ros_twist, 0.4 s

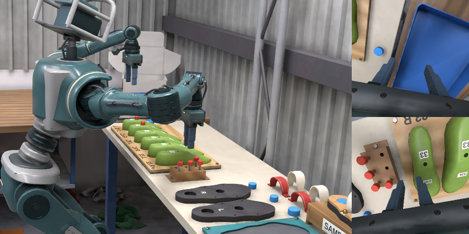R 345 -294 92, 0 1 -100, 9 100 1, 25. L 400 390 170, 1 0 -100, 0 100 0, 60. Base. Camera -489 -1890 633, 43 87 -24, 90 -43 5

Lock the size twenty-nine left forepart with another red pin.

right_twist: {linear: {x: -0.001, y: -0.121, z: -0.016}, angular: {x: 0.00, y: 0.00, z: 0.00}}
right_gripper: {position: 0.025}
left_twist: {linear: {x: 0.000, y: 0.000, z: 0.000}, angular: {x: 0.00, y: 0.00, z: 0.00}}
left_gripper: {position: 0.060}
cmd_vel: {linear: {x: 0.000, y: 0.000}, angular: {z: 0.000}}
